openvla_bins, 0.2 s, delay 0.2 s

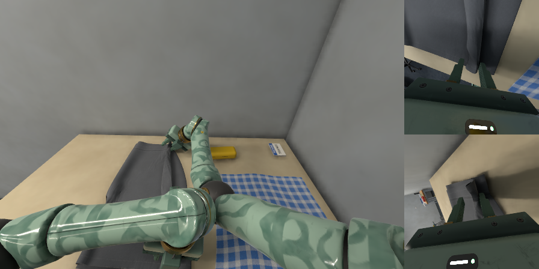R -156 54 703, -68 39 62, 69 60 39, 35. L -83 288 366, -28 77 57, 96 25 14, 35. Base. Head -26 35. Camera 1289, 0 -81 -58

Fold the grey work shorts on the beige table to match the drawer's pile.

124 124 125 128 128 128 151 123 127 128 128 128 128 150 128 128 128 128 128
